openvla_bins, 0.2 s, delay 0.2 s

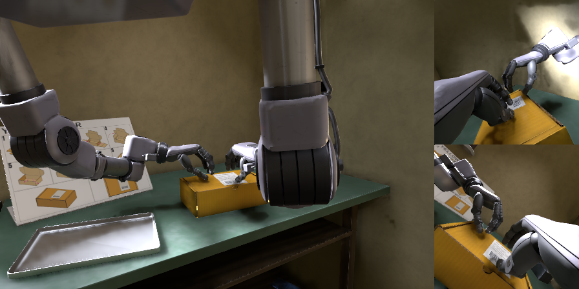R 52 83 851, -25 70 67, -44 -70 57, 32, tips 15 23 124, 23 70 125, 5 70 125, -13 70 122, -33 71 109. L -29 87 863, 65 75 11, -72 66 -19, 7, tips 14 -35 125, 21 -56 125, 5 -57 125, -12 -57 122, -30 -58 109. Base. Camera 1109, -3 -99 -17

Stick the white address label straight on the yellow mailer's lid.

126 128 131 105 122 114 84 128 128 128 128 128 128 128 128 128 128 128 128 128 128 128 126 136 127 128 128 128 11 129 128 128 128 128 128 128 128 128 128 128 128 128 128 128 128 128 128
